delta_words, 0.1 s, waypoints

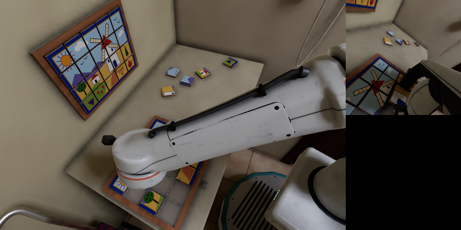R -33 544 260, 0 100 0, 47 0 88, 50, tips 21 32 176, 33 103 178, 9 102 178, -15 60 79, -31 59 72. Base. Camera 1437, -6 79 60, 100 8 0

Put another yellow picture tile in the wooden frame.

R left 2 down 10 close 14t501513498i500494499m500494499r500500500l501500500 B501501500
